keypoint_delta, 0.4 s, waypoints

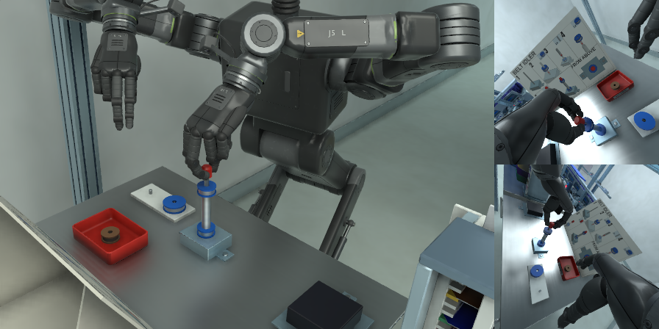R -198 403 896, 1 100 -4, 7 -4 -100, 96, tips 15 -12 123, 24 105 124, 7 106 125, -10 40 66, -22 39 60. L -45 432 747, 0 100 -2, 66 2 75, 10, tips 15 -34 124, 23 -59 126, 7 -59 126, -10 -43 56, -22 -42 51. Camera 588, 2 49 87, 100 -5 0

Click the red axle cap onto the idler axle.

R500500500500500500500500500t500500501i500501500m500500500r500500500l500500500 L501504500492499492505499507t500491498i499506498m499505498r500500500l501500500
